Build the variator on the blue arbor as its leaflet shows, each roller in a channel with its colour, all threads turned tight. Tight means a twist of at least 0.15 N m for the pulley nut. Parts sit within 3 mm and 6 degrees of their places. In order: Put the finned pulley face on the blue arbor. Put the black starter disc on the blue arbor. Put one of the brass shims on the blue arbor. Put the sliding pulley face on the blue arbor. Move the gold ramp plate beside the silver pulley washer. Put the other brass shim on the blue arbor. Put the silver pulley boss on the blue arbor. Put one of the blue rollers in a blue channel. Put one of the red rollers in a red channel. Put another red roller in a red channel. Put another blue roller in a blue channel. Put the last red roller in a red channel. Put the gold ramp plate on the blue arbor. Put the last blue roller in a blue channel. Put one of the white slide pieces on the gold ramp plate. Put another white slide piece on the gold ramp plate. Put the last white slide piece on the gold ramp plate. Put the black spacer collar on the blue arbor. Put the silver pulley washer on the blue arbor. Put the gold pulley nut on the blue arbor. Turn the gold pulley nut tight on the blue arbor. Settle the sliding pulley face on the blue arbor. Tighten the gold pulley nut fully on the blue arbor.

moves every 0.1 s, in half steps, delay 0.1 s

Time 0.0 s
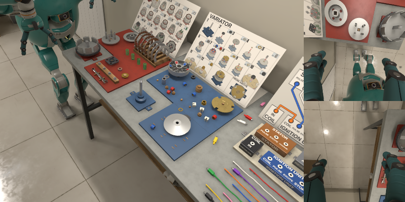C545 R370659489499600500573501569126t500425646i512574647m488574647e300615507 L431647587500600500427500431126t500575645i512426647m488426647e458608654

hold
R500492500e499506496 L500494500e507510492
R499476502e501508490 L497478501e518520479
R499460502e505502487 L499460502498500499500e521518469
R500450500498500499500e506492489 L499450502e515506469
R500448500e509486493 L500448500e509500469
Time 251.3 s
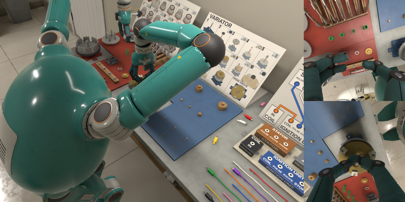C545 R491667444500600499403500474000t500491644i512496640m488520647e535591387 L468656508500600500532500405032t500525630i512476631m488476631e398609531

R496500501t500498500i500503500m500502500
Rt500497500i500504500m500504500
Rt500497499i500505500m500505499
Rt500490500i500516503m500508500
R500496500t500479500i500526505m500515500
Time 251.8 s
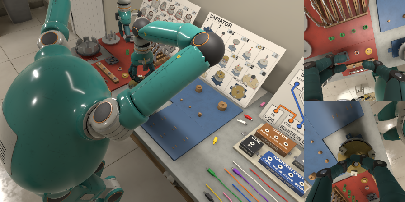C545 R491668444501600500403501475008t500487644i512500640m488523647e534591387 L468656508500600500532500405032t500525630i512476631m488476631e398609531

R500490500t500475501i500530505m500519500
R499484502t500482501i500526504m500513500
R500482500m500505499
R500486500t500498500m500498499
hold
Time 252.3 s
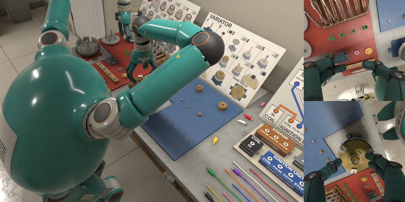C545 R491665444501600500403501475059t500461646i512534647m488541647e534590386 L468656508500600500532500405032t500525630i512476631m488476631e398609531

R500500500m500498500
hold
R500502500500502500500t500496500i500505499m500503500
R500502500500508500500t500487500i500513499m500512500
R499504502500516500500t500479500i500521500m500520500
R497506503500518500500t500473500i500526500m500523500
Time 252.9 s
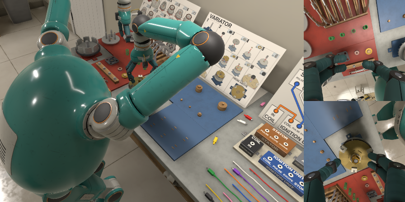C545 R491664444501600500403501477067t500457645i512541646m488541647e534589386 L468656508500600500532500405032t500525630i512476631m488476631e398609531

R497508503500518500500t500481500i500521500m500519500
R497508503500518500500t500489500m500513500
R497508503499518502500t500495500
R497506503499518502500t500498500
R497506503500518500500
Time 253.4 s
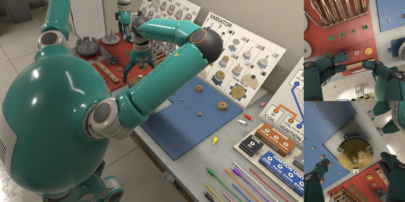C545 R490666445500600499400500494121t500431646i512569647m488568647e533589388 L468656508500600500532500405032t500525630i512476631m488476631e398609531

R497512501
R500524500500504500500
R500532500
R500536500
R500530500
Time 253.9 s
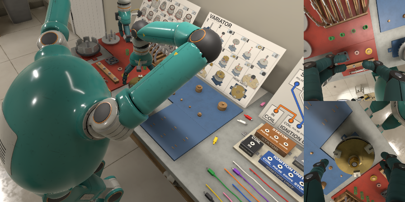C545 R489671445500600499400500503123t500430646i512569647m488569647e533590390 L468656508500600500532500405032t500525630i512476631m488476631e398609531

R500522500
R500512500
hold
hold
hold
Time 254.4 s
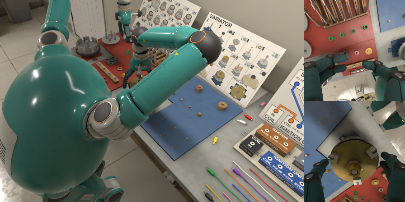C545 R489676445500600499400500503118t500432646i512566647m488567647e533592391 L468656508500600500532500405032t500525630i512476631m488476631e398609531

Rt500505500i500495500m500496500
hold
Rt500505500m500496500
Ri500496500m500496500
Rt500502500i500496500m500496500
Rt500502500i500496500m500496500
Rt500503500i500496500m500496500
Rt500503500i500496500m500496500
Rt500503500i500501500m500496500
Rt500502500i500498500m500499500
Rt500509501i500492501m500494501
Rt500516502i500486502m500487502
R500500500500498500500t500518502i500485502m500485502
R500500500500496500500t500520501i500484501m500484501
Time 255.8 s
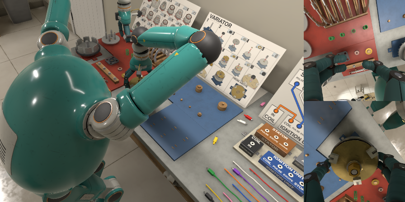C545 R489676445500600499400500503102t500440646i512558647m488558647e534592391 L468656508500600500532500405032t500525630i512476631m488476631e398609531

R500500500500494500500
R500500500500492500500
R500500500500492500500
R500500500500492500500
R500500500500492500500
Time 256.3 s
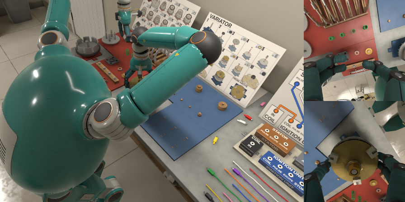C545 R489676445500600499400500497101t500440646i512558647m488558647e534593391 L468656508500600500532500405032t500525630i512476631m488476631e398609531

R500500500500492500500
R500500500500492500500
hold
hold
Rt500515501i500488501m500488501
R501500498500498500500t500505501i500496501m500496501
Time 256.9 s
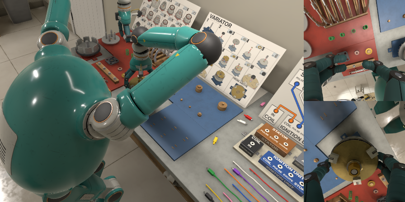C545 R489676445500600499400500492101t500440646i512558647m488558647e534593392 L468656508500600500532500405032t500525630i512476631m488476631e398609531

Rt500499500i500501500m500501500
R500496500t500498500i500502500m500502500
R500482500500500500500t500497500i500503500m500503500
R500466500t500496500i500504500m500504500e493478485
R500452500t500495500i500505500m500506500
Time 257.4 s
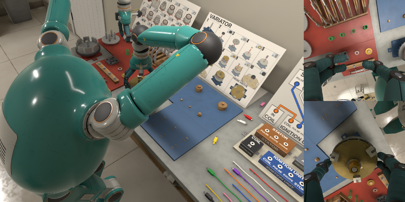C545 R489673445500600499400500491108t500437646i512561647m488561647e534593391 L468656508500600500532500405032t500525630i512476631m488476631e398609531

R500450500t500497500m500504500
R500468500
hold
hold
hold
R500500500500490500500t500505500i500497500m500497500
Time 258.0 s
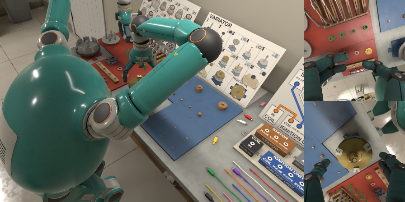C545 R489665445500600499400500491116t500433646i512565647m488566647e532588388 L468656508500600500532500405032t500525630i512476631m488476631e398609531

R503500499500478500500t500512500i500489500m500489500
R503502499500472500500i500489500
R503502499500472500500t500508500i500489500m500490500
R503502499500474500500t500505500i500489500m500490500
R503502499500474500500t500504500i500489500m500489500
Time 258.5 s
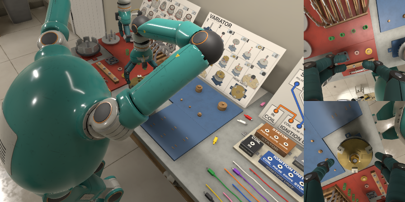C545 R490666445500600499404500473094t500444646i512555647m488555647e534590388 L468656508500600500532500405032t500525630i512476631m488476631e398609531

R503502497500472500500t500505500i500489500m500489500
R505500498500472500500t500507500i500489500m500489500
R503500499500474500500t500508500i500488500m500489500
R502500501500476500500t500509500i500488500m500488500
R502502501500484500500t500509500i500488500m500488500
